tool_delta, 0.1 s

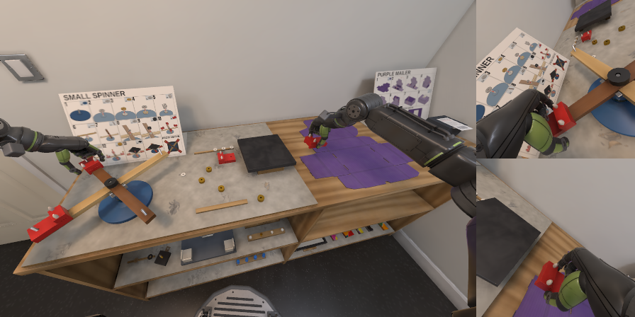R 313 398 519, 0 100 0, -20 0 98, 26, tips 15 19 124, 15 74 125, 6 45 63, -10 42 56, -22 41 51. L -523 403 391, 2 100 0, -58 1 -82, 39, tips 15 -10 125, 15 -84 125, 6 -44 71, -10 -40 62, -21 -39 56. Base. Head 3 44. Camera 517, 0 69 72, 100 0 0

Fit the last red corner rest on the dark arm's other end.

R500500500500500500484t502521496i503479495r499499500l500500500 L500500490500500500499t500500500i500500500m500501503r500500501l500499503
